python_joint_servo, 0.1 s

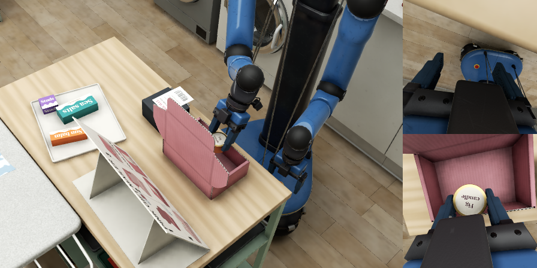R joints -39 30 97 -20 -109 39, 556 77 964, 42 -7 -91, -16 -99 0, 56. L joints 8 -4 111 0 -106 -8, 404 261 765, 1 0 -100, 0 -100 0, 94. Torso joints 634. Base. Camera 1351 558 2072, -54 -37 -76, -63 78 7
right.servo_j([-0.678, 0.531, 1.689, -0.341, -1.898, 0.679])
right.gripper.move(0.056)
left.servo_j([0.140, -0.074, 1.932, 0.000, -1.853, -0.140])
left.gripper.move(0.094)
torso.move(0.634)
base.move(0.000, 0.000, 0.000)

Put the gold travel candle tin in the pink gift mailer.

right.servo_j([-0.676, 0.498, 1.660, -0.335, -1.839, 0.700])
right.gripper.move(0.047)
